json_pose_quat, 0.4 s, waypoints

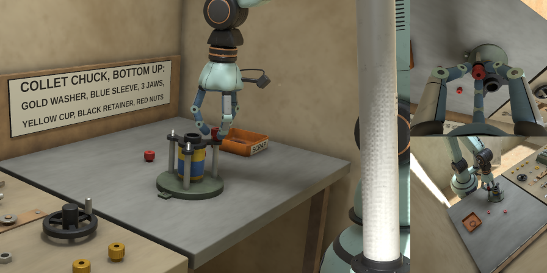R 310 61 127, 0 1 -100, 9 100 1, 30, tips 0 -23 147, 20 11 147, -20 12 147. Base. Camera -313 936 434, 57 -77 -29, -79 -61 6
{"arm": {"position": [0.310, 0.061, 0.127], "rotation": [0.000, -0.043, -0.999, -0.003], "gripper": 0.030, "thumb": [0.000, -0.023, 0.147], "index": [0.020, 0.011, 0.147], "middle": [-0.020, 0.012, 0.147]}, "base": [0.000, 0.000, 0.000]}

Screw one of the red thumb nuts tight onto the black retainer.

{"arm": {"rotation": [0.000, 0.395, -0.919, -0.002]}}
